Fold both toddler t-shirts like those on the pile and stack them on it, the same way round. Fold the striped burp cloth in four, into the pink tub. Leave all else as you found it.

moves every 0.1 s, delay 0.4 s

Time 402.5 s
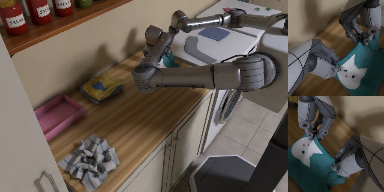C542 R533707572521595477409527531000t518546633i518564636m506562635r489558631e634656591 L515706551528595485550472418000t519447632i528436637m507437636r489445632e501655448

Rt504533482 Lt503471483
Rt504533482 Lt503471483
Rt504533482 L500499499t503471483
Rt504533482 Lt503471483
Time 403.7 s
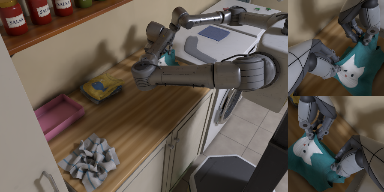C542 R535702571524594476410531530000t518546633i518564636m506562635r489558631e634654592 L517702550529594482549469418000t519447632i528436637m507437636r489445632e501652449

R490506498499498497500t504533482 L492506495497497498500t503471483
R491507497499498497500t504533482 L492507494497497499500t503471483
R492507497500498497500t504533482 L493507494497498499500t503471483
R492507498500498497500t504533482 L494507495497498498500t503471483
R492507498499498497500t504533482 L493507495497498498500t503471483e500498502
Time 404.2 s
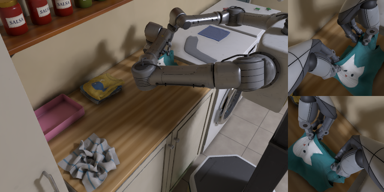C542 R533704570527593475410534528000t518546633i518564636m506562635r489558631e631654590 L515703549531593480550466420000t519447632i528436637m507437636r489445632e501653449

R492508498499498496500t504533482 L493507495497498498500t503471483
R492508498500498497500t504533482 L493507496498498499500t503471483
R492508498500498497500t504533482 L494508496498498499500t503471483
R493508498500498497500t504533482 L494508496497498498500t503471483
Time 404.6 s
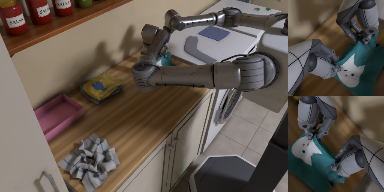C542 R529707569532591475411538524000t518546633i518564636m506562635r489558631e625654587 L512707547535591477552461424000t519447632i528436637m507437636r489445632e501653449

R493508498500499497500t504533482 L494508496497498498500t503471483
R494508498500499497500t504533482 L495508496498498499500t503471483
R494508498499498497500t504533482 L495509496498498499500t503471483
R494509498499498497500t504533482 L495509496497498498500t503471483
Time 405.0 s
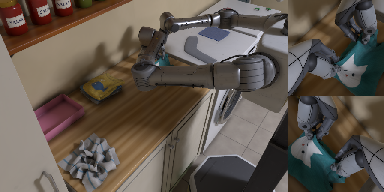C542 R525710568538589475412543521000t518546633i518564636m506562635r489558631e618654584 L509710545538589475553457427000t519447632i528436637m507437636r489445632e501653449

R494509499500499498500t504533482 L494509496497499498500t503471483
R494509498500499498500t504533482 L495509496497499499500t503471483
R494509499500499497500t504533482 L496509496497498499500t503471483
R495509499500498497500t504533482 L496509496498498498500t503471483
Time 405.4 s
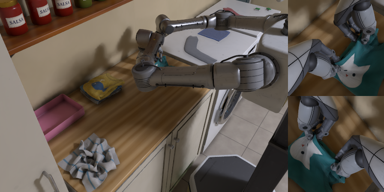C542 R522714568543587475414548518000t518546633i518564636m506562635r489558631e612654580 L507714544541587473553453430000t519447632i528436637m507437636r489445632e501654449

R496508498500498498500t504533482 L496508497498499498500t503471483
R499505499t504533482 L497505497t503471483
Rt504533482 Lt503471483
Rt504533482 Lt503471483
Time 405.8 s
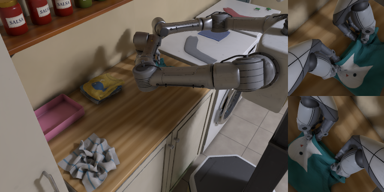C542 R519718567547585475416552516000t518546633i518564636m506562635r489558631e606655575 L505718543544585470554449433000t519447632i528436637m507437636r489445632e502656451

Rt504533482 Lt503471483
Rt504533482 Lt503471483
Rt504533482 Lt503471483
R500500501t504533482 L500500500t503471483
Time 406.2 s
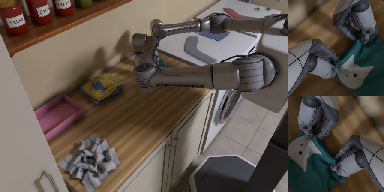C542 R518720566548584475416553515000t518546633i518564636m506562635r489558631e603655572 L504720543546584470553447434000t519447632i528436637m507437636r489445632e503656451

R497500502t504533482 L498501502t503471483
R494500503t504533482 L496501504t503471483
R493501502t504533482 L496501505t503471483
R494501501t504532483i503476490 L497501505500500501500t503472484i493525489m499514493
R496501501501500502500t502521490i504481493m500492497r500501500 L498500504502500502500t501484491i494518492m499510495r500498500
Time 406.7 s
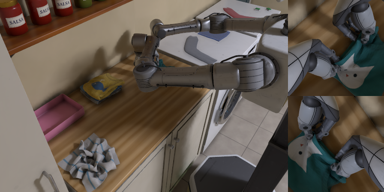C542 R518720567548584475416553515000t518546633i518564636m506562635r489558631e603655572 L504720543545584470553447434000t519447632i528436637m507437636r489445632e503656452

R497500500501500504500t500503498i505492497m500498499r500504500 L499500503503500503500t499501500i497509497m500505498r500495500
R499500500501500505500t498491501i504500499m500503500r500507500 L500500502504499503500t497514502i501501498m501498499r500492500
R499500500501500505500i501500500m500501500r500504500 L500500502504499503500t498512503i500504498m501501499r500495500
R499500500501500505500t498490501i501505500m500504500r500505500 L499500502504500503500t498514502i500499499m500497499r500494500
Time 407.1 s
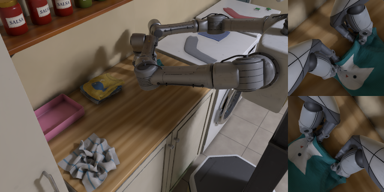C542 R514721568548584475416553515000t518546633i518564636m506562635r489558631e599654568 L502720545545584469553447434000t519448632i527436637m506437636r489445632e504656454

R498500500501500505500t499495501i501503500m500502500e501499502 L499501502504500503500t499507501i500499500m500499500r500497500
R498500500501501504500t499495500i500506500m500505500r500506500 L499500502504500503500t499505500i500495500m500495500r500495500
R497499500501500505500t500499500i500503500m500502500r500503500 L499499502504500503500t500500499i500498500m500498500r500498500
R496498501501500506500t499496500i500505500m500505500r500505500 L497499502504500504500t500502499i500495500m500495500r500495500
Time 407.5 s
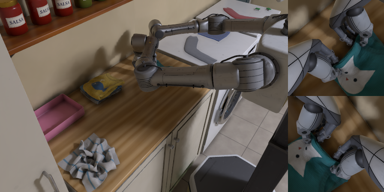C542 R513721568543587477413547516008t517539634i524563635m507564635r489564631e601656570 L501721547542587474556453432005t517459634i525437635m507437635r489438631e504657453

R495498503501500507500t500498500i500502500m500502500r500502500 L495499503505500504500t500501500i500498500m500498500r500498500
R494499503501500507500t499497500i500503500m500504500r500503500 L494499505506500504500t499504500i500495500m500495500r500495500
R493499504501500507500m500502500 L493499505506500505500m500497500r500497500
R493499504501500507500t500498500i500502500m500502500r500502500 L493499504505500505500t499504500i500496500m500496500r500496500
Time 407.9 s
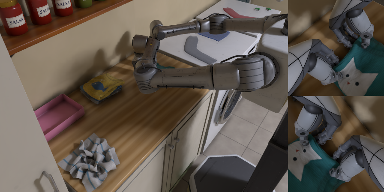C542 R510722569537590478410541517019t516533634i525568635m507568635r489569631e603656572 L499721548538590479558459429016t516466634i525434635m507434635r489433631e503658451

R494499503502500507500t500498500i500502500m500502500r500502500 L494498503505500504500t500502500m500498500r500498500
R497499502502500507500 L496499501506500504500t500502500i500498500m500498500r500498500
R499498501501500507500t500498500i500502500m500502500r500502500 L497498500506500504500t500502500i500498500m500498500r500498500
R501497500501500506500t500498500 L499497498505502504500
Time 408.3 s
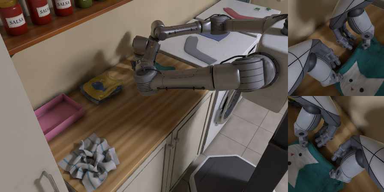C542 R507722570528594479407532517025t515530634i525572635m507572635r489572631e605657573 L496722550532594486560469426024t515469634i525430635m507429635r489429631e503660449

R502494499501500505500t500498500i500502500m500502500r500502500 L499494497504503503500t500503500i500498500m500498500r500498500
R503491499500500504500t500498500 L500490495503504502500
R504487499500500503500t500498500i500502500m500502500r500502500 L499487494503504502500t500502500i500498500m500498500r500498500e495492493
R505483499501501503500 L499484493503504502500
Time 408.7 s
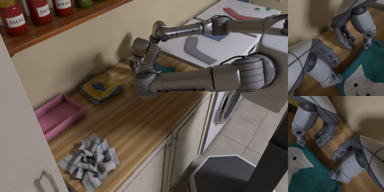C542 R504722572518596481404522517029t515528634i525574635m507574635r488574631e608660574 L493722551526596494562478424029t515472634i525427635m507426635r489426632e503662445

R505480498501500504500t500498500i500502500r500502500 L499481492503503502500t500502500i500498500m500498500r500498500
R506478498500500504500m500501500r500501500 L500477491503503502500
R507476498500500504500t500498500i500502500m500502500r500502500 L501476490503504502500t500502500i500498500m500498500r500498500
R509475498501500503500r500501500 L501475488503504502500
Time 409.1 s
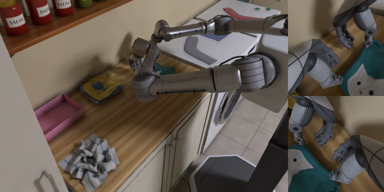C542 R504718572512598482403516518034t515526634i525576635m507576635r488577632e612660577 L492718550522598497558485420034t514474634i525425635m507424635r489424632e501660441

R509477497501500503500 L502477489502503501500
R506486498 L502486493501502501500
hold
hold
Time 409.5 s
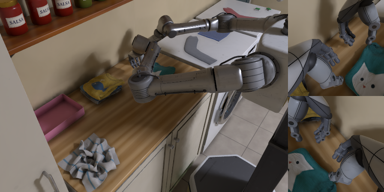C542 R506709571506598483402510518037t514524634i525578635m507578635r488578632e617659581 L492709546518598501554491416038t514476634i525423635m507422635r489422632e498657435

hold
hold
R502498499
L502498500
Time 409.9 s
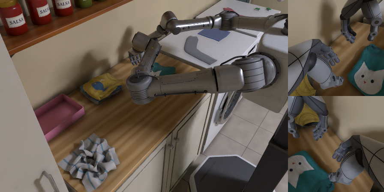C542 R508703570504599484402507518039t514523634i525579635m507579635r488579632e620657584 L492703543516599503552494415039t514477634i525422635m507421635r489421632e497654431

R502499499
L502499500
hold
hold
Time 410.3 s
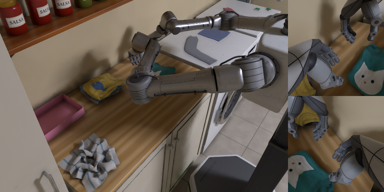C542 R508704570504599484402507518039t514523634i525579635m507579635r488579632e620657584 L492703544517599502552493415039t514477634i525422635m507421635r489421632e497654431

R509497503500499501500 L507499496502506503500
R517495508500498502500 L512500492504511506500
R521495509500498503500 L514501490505513507500
R521495509500498503500 L513501489504513506500
R520496510500498502500e519499509 L513502490504513506500
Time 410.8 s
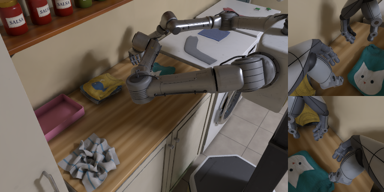C542 R508704570504599484402507518039t514523634i525579635m507579635r488579632e620657584 L492703544517599502552493415039t514477634i525422635m507421635r489421632e497654431

R519496510500498502500e519497509 L512503491505513507500
R519495509500498503500 L512503491505514507500
R520495509500498503500 L511503491504514507500
R520496509500498502500 L511503492504513506500
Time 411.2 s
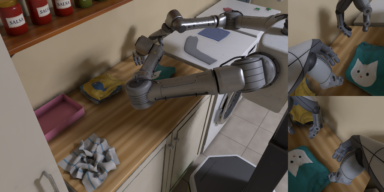C542 R516702574501599484401503516039t514523634i525579635m507579635r488579632e629658588 L497704540508599506536503407039t514477634i525422635m507421635r489421632e496655424

R520496510500498502500 L510504492505513506500
R520496510500498502500 L509505492505513507500
R519495509501498502500 L509505493504513507500
R519495509501497503500 L509504493504513507500
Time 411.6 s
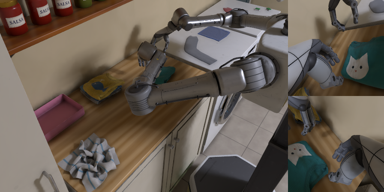C542 R524700578497599485401499513039t514523634i525579635m507579635r488579632e639657592 L501705537499599512515512402039t514477634i525422635m507421635r489421632e497657418

R520496510 L508505494505513506500
R519496509500498502500 L507505495505514506500
R518496509500498502500 L506505495504514507500
R512497505 L505505495504513507500e497489498
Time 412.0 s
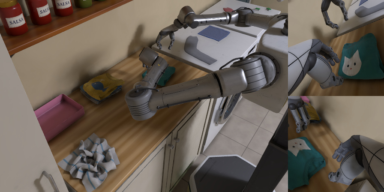C542 R531699583494599485401495510039t514523634i525579635m507579635r488579632e648657595 L505707534492598519494519402039t514477634i525422635m507421635r489421632e497657412

L504505496505513507500
L502506497505513507500
L502506497504512506500
R501499499500500501500 L502506498502507503500
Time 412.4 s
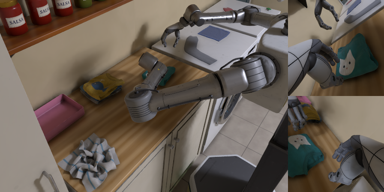C542 R539697587491599486401492507039t514523634i525579635m507579635r488579632e657656597 L507710533487595528472524407039t514477634i525422635m507421635r489421632e497656408

L502506499501503501500
R501499499500500500500 L502507500500501500500
L502508500
L501508500
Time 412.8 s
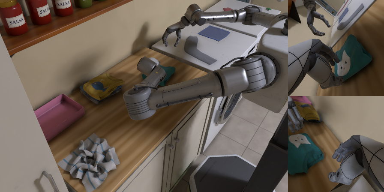C542 R540697588491599485401492506039t514523634i525579635m507579635r488579632e658655597 L508712532483591538453526416039t514477634i525422635m507421635r489421632e496652407

L501508500
L502509500
L502509500
L501509499
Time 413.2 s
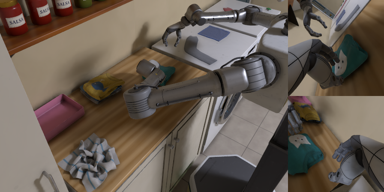C542 R540697588491598485401491506039t514523634i525579635m507579635r488579632e659655597 L508716532483591538450526417039t514477634i525422635m507421635r489421632e496652408

L501510499
L502511500
L502510500
L501505500
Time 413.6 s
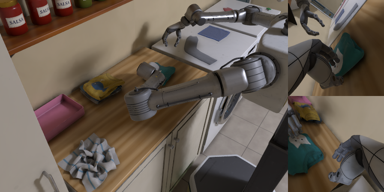C542 R540697588491598485401491506039t514523634i525579635m507579635r488579632e659655597 L509720532483591538450526417039t514477634i525422635m507421635r489421632e496655409

hold
L501501499
hold
Lt500501500
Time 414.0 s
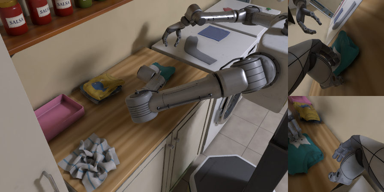C542 R540697588491598485401491506039t514523634i525579635m507579635r488579632e659655597 L509725532484591538450526417039t514477634i525422635m507421635r489421632e497659409

hold
Lt500502501
R500500500
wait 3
L500502500503500498500t500499500i500499500r500502500
L501502500505500497500t500494499i500502500m500501500r500505500
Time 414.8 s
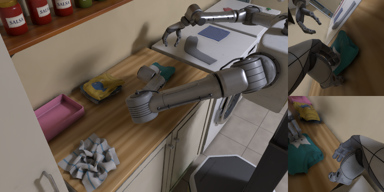C542 R540697588491598485401491506039t514523634i525579635m507579635r488579632e658655597 L509725532483591538450526417039t514477634i525422635m507421635r489421632e497659409

L501502500506500496500t501483496i499508499m499504499r500505500
L501503501505500496500t502477494i499512498m499507498
L502501501505500497500t503472490i498516496m500510497r500503500
L503500500505500498500t502473488i499517494m500511497r500504500
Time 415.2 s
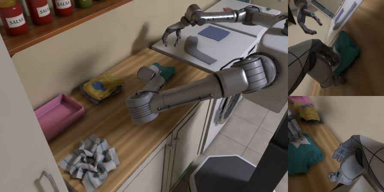C542 R540697588491598485401491506039t514523634i525579635m507579635r488579632e658656597 L509724533484590541450528418039t514477634i525421635m507421635r489422632e498659409

L502499500504499498500t501483493i499513496r500504500
L502499501t500485494m500506499r500504500
L502499501502500499500t500486494m500506499r500504500
L502498502t500487495m500507499r500504500
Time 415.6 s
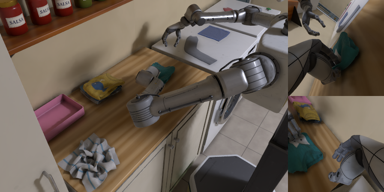C542 R540697588491598485401491506039t514523634i525579635m507579635r488579632e658656597 L509725533489587547452537420004t519452628i524433633m506430633r489427632e499662407

Lt500488495i499513496r500504500
L502498501t500485493i499515495m500508498
L502498501t501484492i499516495r500503500
L503498501t501484493
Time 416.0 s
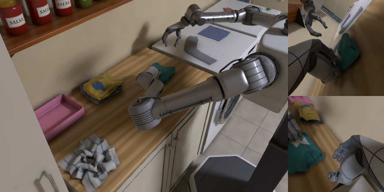C542 R540697588491598485401491506039t514523634i525579635m507579635r488579632e658655597 L510725534490586550453541422002t519451629i524433634m506432634r489432632e500665406

Lt500486494i498514495r500502499
Lt500487495i498513496r500502499
Lt500490496i498511497m499506498
Lt501480491i498517494m499509497r500502500
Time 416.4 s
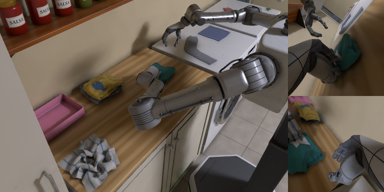C542 R540697588491598485401491506039t514523634i525579635m507579635r488579632e658655597 L510725535490586550453541422001t519452629i525434634m507434634r489436632e500665407

Lt502477489i498518493m499510496
Lt502475487i498520492m500511496r500502500
Lt503474486i497521491m500511495r500502500
Lt503474486m500512495r500502500
Lt503473486r500502500
Lt503474486
Lt503473486i497522491
Lt503473486r500502499
Lt503473486m499513495
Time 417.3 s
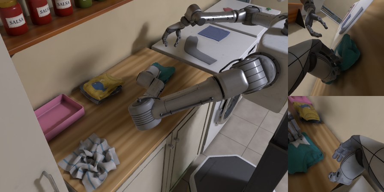C542 R540697588491598485401491506039t514523634i525579635m507579635r488579632e658655597 L510725535490586550453541422000t519451631i525435635m506435635r489439632e500666407

Lt503473485
Lt503472485i494522491m500514494r500502500
Lt503472485
Lt503472484i495523490r500502500
Lt503471484
Lt503471484
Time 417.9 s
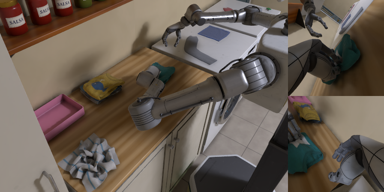C542 R540697588491598485401491506039t514523634i525579635m507579635r488579632e658655597 L510725535490586550453541422000t518451631i527436635m506435636r488440631e500666407

Lt503471484m498514494
Lt503471484r500502499
Lt503471484
L500500500t503471484
Lt503471484i496524490r500501500
Lt503471484
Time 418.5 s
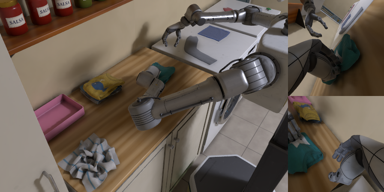C542 R540697588491598485401491506039t514523634i525579635m507579635r488579632e658655597 L510725535490586550453541422000t518451631i526435636m507436636r488441632e500666407

Lt503470484
Lt504469483i489518492m500515493r500502500
Lt504469483
Lt504469483i490519491
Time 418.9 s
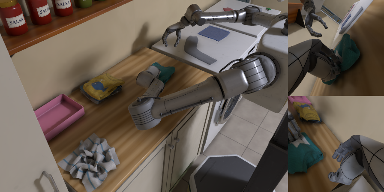C542 R540697588491598485401491506039t514523634i525579635m507579635r488579632e658655597 L510725535490586550453541422000t518452631i528436636m505436636r488442631e500665407

Lt503470484i493522490
Lt503471484
Lt503471484i498525489
Lt503471484
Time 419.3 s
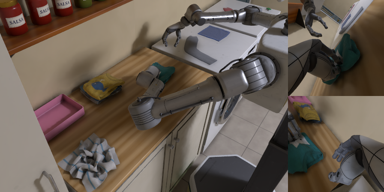C542 R540697588491598485401491506039t514523634i525579635m507579635r488579632e658655597 L510725535490586550453541422000t519451632i528438636m506438636r488444632e500665407

Lt503471484
Lt503471483r500501500
Lt503471483
L502497500t503471484
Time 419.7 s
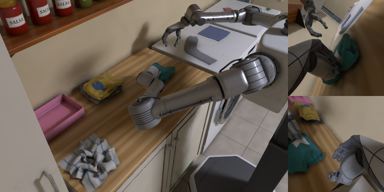C542 R540697588491598485401491506039t514523634i525579635m507579635r488579632e658655597 L510725535490586550453541422000t519450632i523436636m505439636r488444632e500665407

L502493500t503471484
L502491500t503471484
L501491501499500500500t503471483
L502491501t503471483
L502491501499500501500t503471483
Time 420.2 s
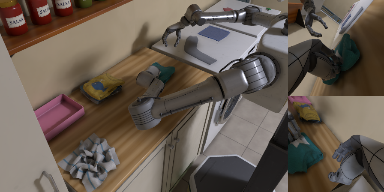C542 R540697588491598485401491506039t514523634i525579635m507579635r488579632e658655597 L510724535490586550453541422000t519450632i527437636m505439636r488445632e500665407

L502490501t503471483
L502490501t503471483
L501491500t503471483
L501491500499500500500t503471483
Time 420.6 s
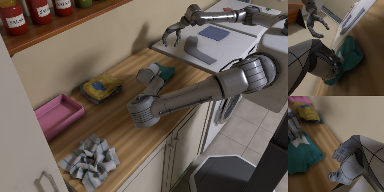C542 R540697588491598485401491506039t514523634i525579635m507579635r488579632e658655597 L511721536490586550453540421000t519450632i527437636m505439636r488445632e499663407

L502491500t503471483
L502491501t503471483
L501491501500500501500t503471483
L501491501t503471483
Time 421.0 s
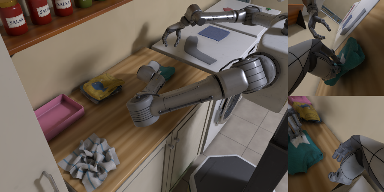C542 R540697588491598485401491506039t514523634i525579635m507579635r488579632e658655597 L511717536489586549453539421000t519450632i527437636m505439636r488445632e498661408

L502494500t503471483
Lt503471483
L501498499t503471483
Lt503471483
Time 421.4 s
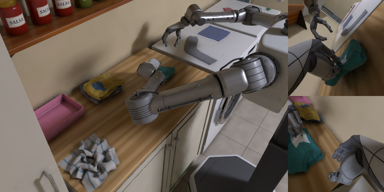C542 R540697588491598485401491506039t514523634i525579635m507579635r488579632e658655597 L511714537489587548453538421000t519450632i527437636m505439636r488445632e498659408

Lt503471483
Lt503471483
Lt503471483
Lt503471483
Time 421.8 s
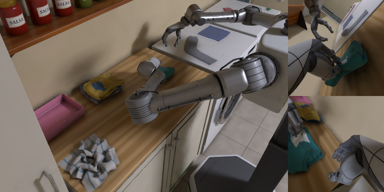C542 R540697588491598485401491506039t514523634i525579635m507579635r488579632e658655597 L511712537489587548453538421000t519450632i527437636m505439636r488445632e497658408

Lt503471483
L502496501t503471483
L503491503499501501500t503471483
L504486504t503471483
L504485505t503471483
L503486505499501500500t503471483
L503485505t503471483
L502485504t503471483
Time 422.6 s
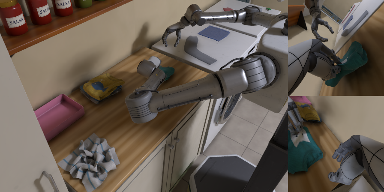C542 R540697588491598485401491506039t514523634i525579635m507579635r488579632e658655597 L511711538489587548452537421000t519450632i527437636m505439636r488445632e497657409

L502485504499501501500t503471483
L502485504t503471483
L502485504t503471483
L502485504499501500500t503471483
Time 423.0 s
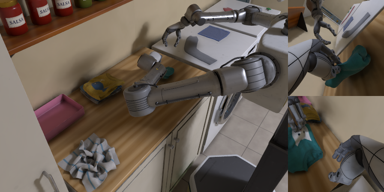C542 R540697588491598485401491506039t514523634i525579635m507579635r488579632e658655597 L512705540489588547451536421000t519450632i527437636m505439636r488445632e495652412

L501485504t503471483
L500485503t503471483
L500485503500501500500t503471483
L500485503500502500500t503471483
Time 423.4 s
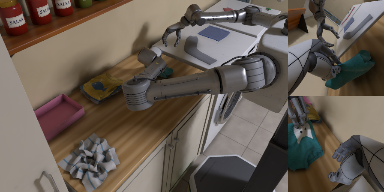C542 R540697588491598485401491506039t514523634i525579635m507579635r488579632e658655597 L513699542489588546450535421000t519450632i527437636m505439636r488445632e494647414

L500485504t503471483
L500485504500501500500t503471483
L499484504500502501500t503471483
L498484503500502501500t503471483
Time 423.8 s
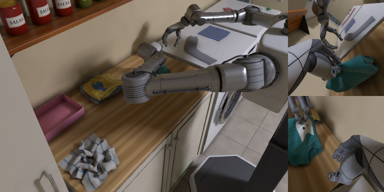C542 R540697588491598485401491506039t514523634i525579635m507579635r488579632e658655597 L513693544489588546449534421000t519450632i527437636m505439636r488445632e493640416

L499484503500502500500t503471483
L499484504t503471483
L498484504500501500500t503471483
L498485503500501500500t503471483e502474510
